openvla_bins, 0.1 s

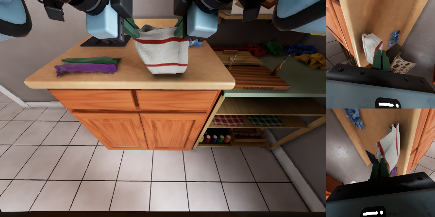R 42 -210 291, -27 -17 95, 1 98 18, 2. L -77 -208 292, 30 -16 94, 7 -98 -19, 2. Base. Head 0 49. Camera 1156, 0 -66 -75

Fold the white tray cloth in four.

128 120 120 122 128 128 2 128 121 121 123 127 129 1 128 128 128 128 128
